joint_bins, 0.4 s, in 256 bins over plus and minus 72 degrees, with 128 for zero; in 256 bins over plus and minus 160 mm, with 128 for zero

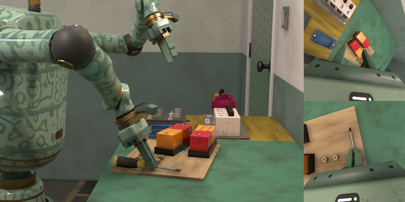R joints 107 35 -126 123 67 -80 -46, 486 -166 26, 50 -6 -86, -12 -99 0, 5. L joints 88 52 -48 123 125 -123 -44, 486 209 290, 44 -21 -87, 39 -83 40, 49. Torso joints 281. Base. Camera 691 -1354 414, -17 97 -17, 99 17 0

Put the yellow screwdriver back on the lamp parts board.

128 128 128 128 128 128 128 41 128 128 128 128 128 128 128 115 128 128 128 128
